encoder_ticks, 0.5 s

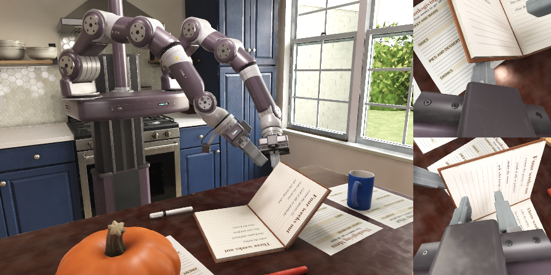R joints -31 44 44 57 -28 -12 1, 576 141 165, 56 44 -71, 78 -58 25, 40. L joints 21 40 67 44 87 36 -152, 561 236 97, 54 -43 -73, -75 -63 -18, 0. Torso joints 928. Camera 1151 -475 421, -78 58 -22, 60 80 -2
1701,2546,2552,2701,1730,1913,2059,40,2282,2506,2810,2552,3034,2462,322,0,928

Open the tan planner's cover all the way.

1784,2466,2479,2968,1493,1895,2169,40,2284,2662,2748,2455,2976,2414,296,0,928
